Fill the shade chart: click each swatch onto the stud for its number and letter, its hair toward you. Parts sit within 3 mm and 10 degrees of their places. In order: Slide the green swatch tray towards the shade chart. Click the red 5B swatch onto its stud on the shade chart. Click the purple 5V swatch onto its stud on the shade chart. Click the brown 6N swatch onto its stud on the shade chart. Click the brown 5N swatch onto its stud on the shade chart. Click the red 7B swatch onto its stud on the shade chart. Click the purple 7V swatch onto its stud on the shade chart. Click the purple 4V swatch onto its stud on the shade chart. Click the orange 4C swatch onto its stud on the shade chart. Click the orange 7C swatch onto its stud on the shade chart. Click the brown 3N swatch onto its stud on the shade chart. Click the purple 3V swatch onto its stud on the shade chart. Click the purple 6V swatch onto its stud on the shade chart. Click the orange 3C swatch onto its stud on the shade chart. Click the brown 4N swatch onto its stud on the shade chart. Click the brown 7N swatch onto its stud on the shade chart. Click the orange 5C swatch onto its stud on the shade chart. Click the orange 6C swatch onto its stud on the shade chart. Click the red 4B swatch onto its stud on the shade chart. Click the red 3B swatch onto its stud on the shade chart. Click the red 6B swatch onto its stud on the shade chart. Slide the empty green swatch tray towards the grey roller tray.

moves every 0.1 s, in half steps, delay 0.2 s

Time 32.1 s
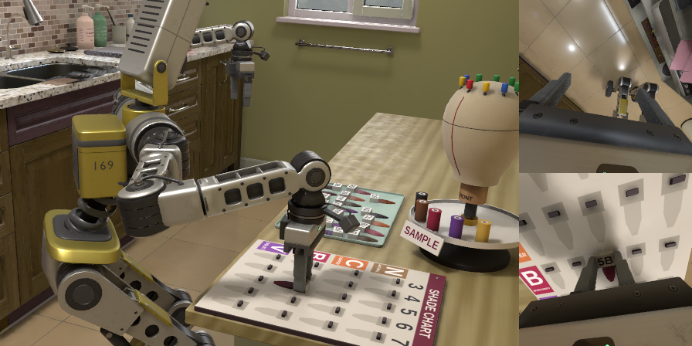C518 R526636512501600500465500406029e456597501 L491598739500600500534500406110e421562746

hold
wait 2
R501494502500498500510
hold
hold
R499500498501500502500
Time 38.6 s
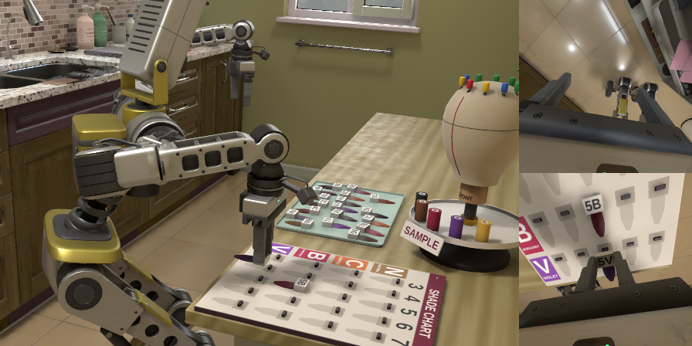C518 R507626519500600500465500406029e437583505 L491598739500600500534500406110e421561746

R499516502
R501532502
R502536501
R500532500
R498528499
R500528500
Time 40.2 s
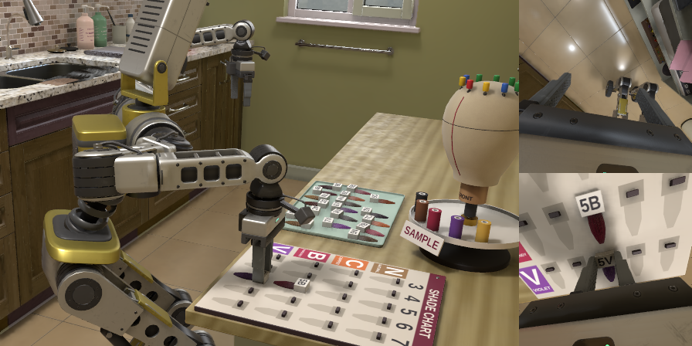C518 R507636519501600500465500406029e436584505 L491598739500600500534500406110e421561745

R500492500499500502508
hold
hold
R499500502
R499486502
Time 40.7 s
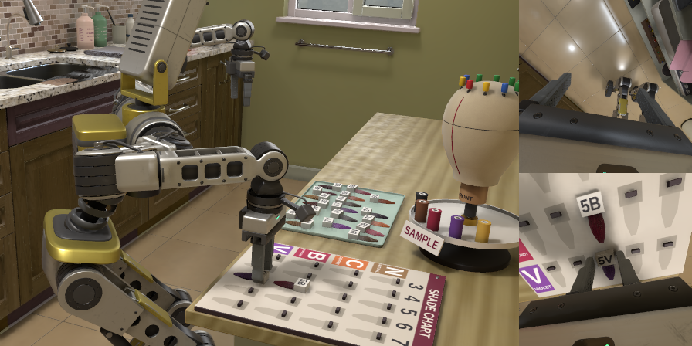C518 R507635519500600500465500406037e437584505 L491598739500600500534500406110e421561746

R501474502
R510474509
R522480519
R541484537
R558486557500502500500
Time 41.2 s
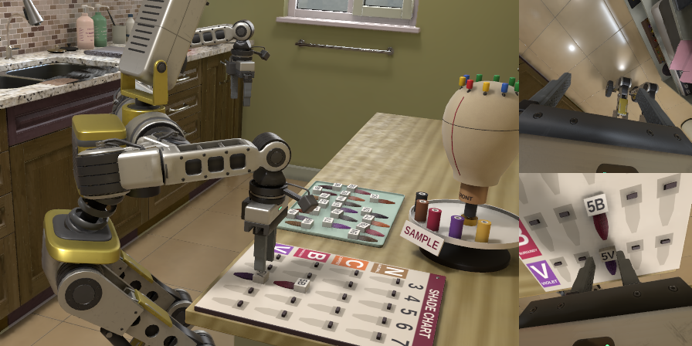C518 R508630520500600500465500406037e438583504 L491598739500600500534500406110e421561746

R568492579e606518488
R570496594e623532495
R567498603
R557500609
R548504614501502498500
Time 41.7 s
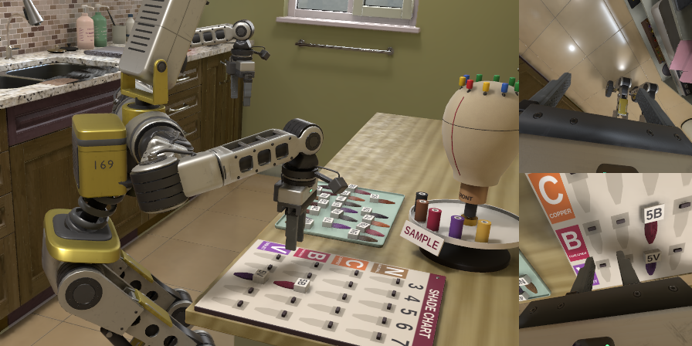C518 R523627537500600500464500407037e462586502 L491598739500600500534500406110e421561746

R538508618
R529514621502502501500
R519518620
R509520611e585520567
R501520596e561498554
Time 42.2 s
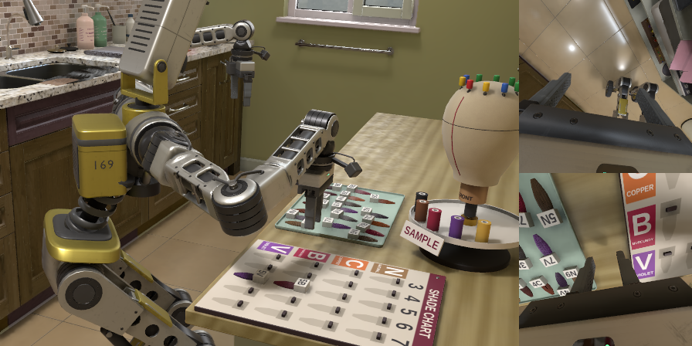C518 R536629571500600500463500407037e496599513 L491598739500600500534500406110e421561746

R497514568e539492537
R496510541e521494521
R499506518
hold
hold
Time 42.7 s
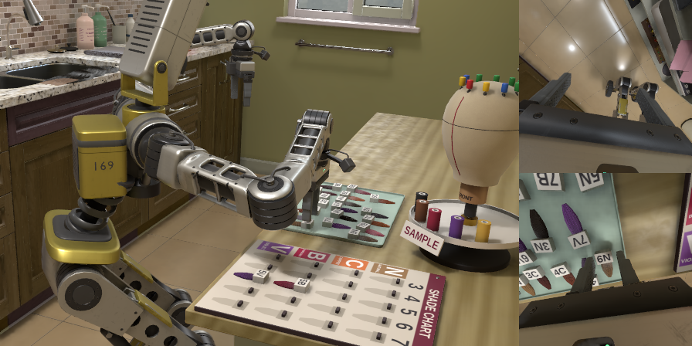C518 R535633590500600500463500407037e511601526 L491598739500600500534500406110e421561745

hold
R498506501
R496514501
R496518499
R498518499
R500512500
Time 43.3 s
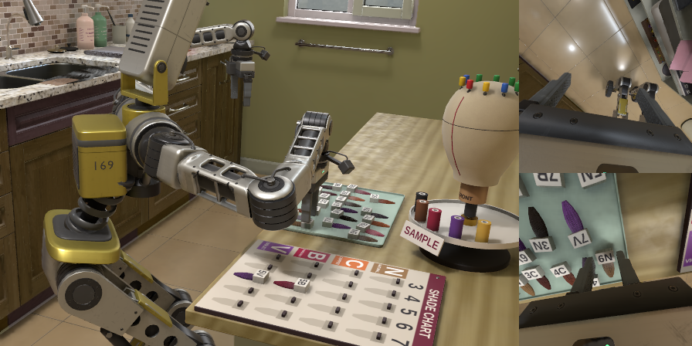C518 R535635591500600500463500407037e511601526 L491598739500600500534500406110e421561745

R500506500
hold
hold
R500500500500500500463
hold
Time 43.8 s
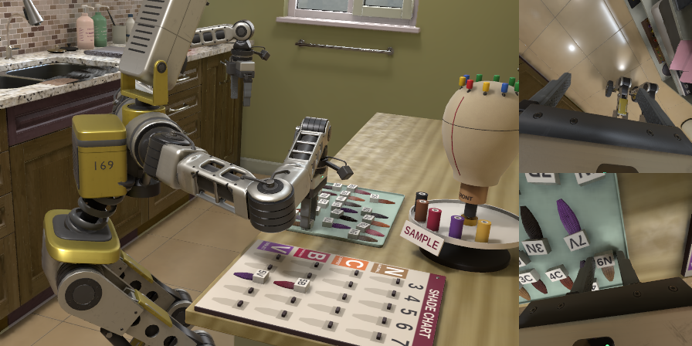C518 R535637591500600500463500407037e510602526 L491598739500600500534500406110e421561745

hold
hold
R500496500
R500482500
R501466498
R503460488
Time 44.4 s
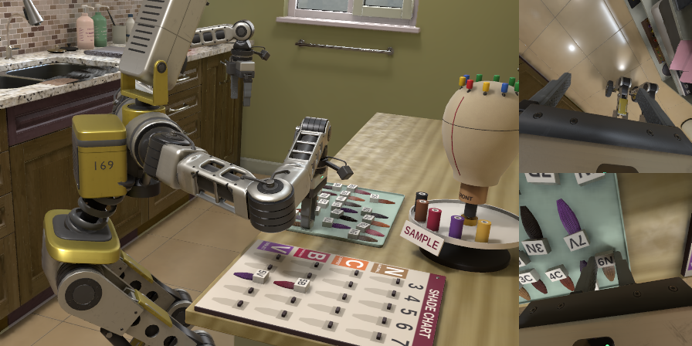C518 R535637591500600500463500407029e510602526 L491598739500600500534500406110e421561745

R507462471e487476486
R513468443e468474466
R518472418e453480455
R522480398
R524486384
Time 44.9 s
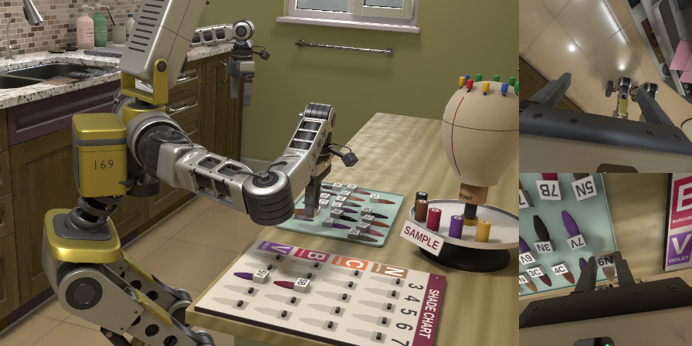C518 R536628584500600500463500407029e508597522 L491598739500600500534500406110e421561746

R526494378498498499500
R528498379
R528500379
R526500378
R526500378
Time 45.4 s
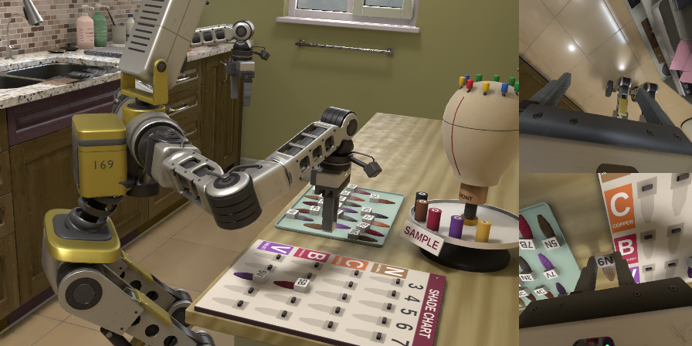C518 R543625554500600500464500407029e492595510 L491598739500600500534500406110e421561746

R528500379
R528502379
R528502379
R528504379499498498500
R529504381
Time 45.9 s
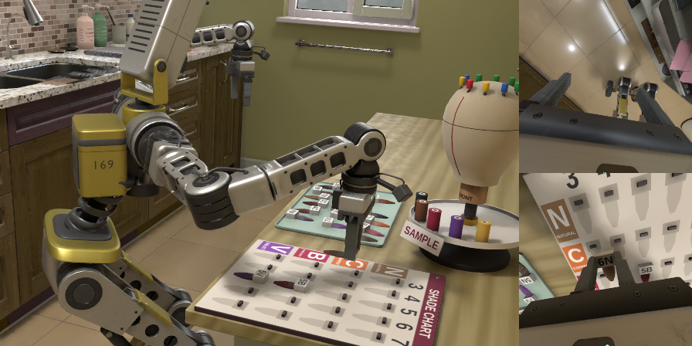C518 R550625521500600500464500407029e484594507 L491598739500600500534500406110e421561746

R528504391
R523506409
R517504436
R511502462
R507500483
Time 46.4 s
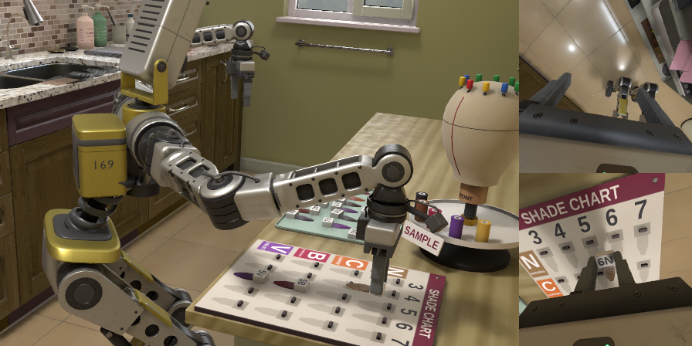C518 R557626491500600501464501407029e492595511 L491598739500600500534500406110e421561746

hold
hold
hold
hold
hold
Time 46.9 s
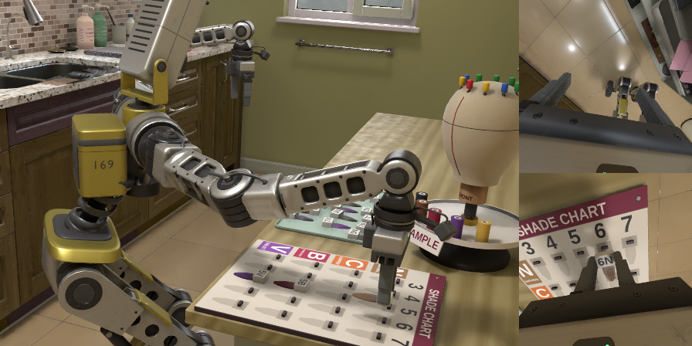C518 R558626486501600500465500407029e495595513 L491598739500600500534500406110e421561746

R502500501
R504500501
hold
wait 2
R500518500499498502500
R501534498
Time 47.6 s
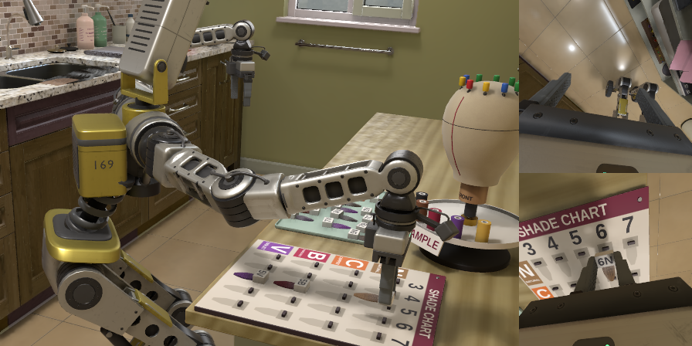C518 R559626486501600500464500407029e496595513 L491598739500600500534500406110e421561746

R501538498
R500532500
R500528500
R500530500
R500542500
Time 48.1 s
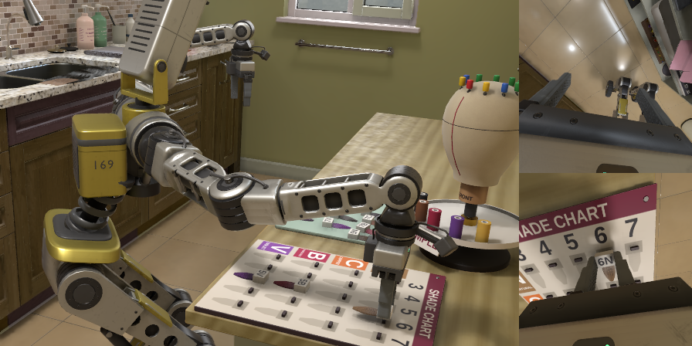C518 R559633486500600500465499406029e494596512 L491598739500600500534500406110e421561746

R498550499
R498530499
R498506499
R498498499
R498494499
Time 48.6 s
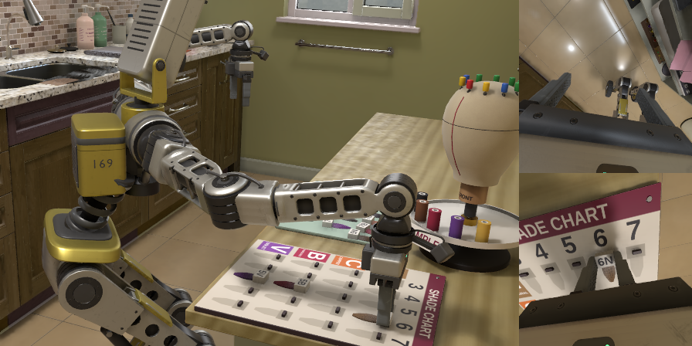C518 R559636486502600499465500406029e493597511 L490599739500600500534500406110e421561746

hold
hold
hold
hold
R498494499499500502510
hold
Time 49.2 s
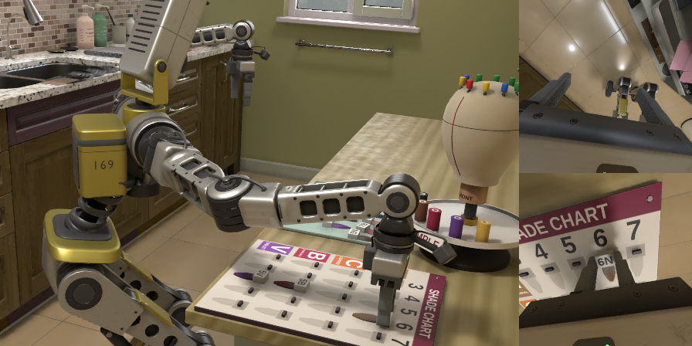C518 R559636486500600500465500406029e493597511 L491598739500600500534500406110e421561746

R499496502
hold
R499492502
R500478500
R501472504500494500500
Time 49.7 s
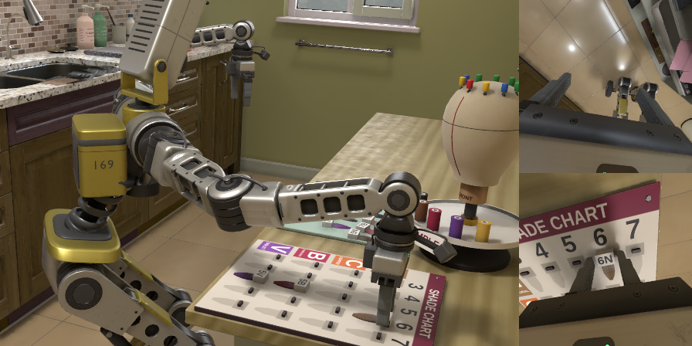C518 R559635486500600499465499406039e494597512 L491598739500600500534500406110e421561746

R502474515500486500500
R501480534500468500500
R501484554502448501500
R500488571500430500500
R500492585500416500500
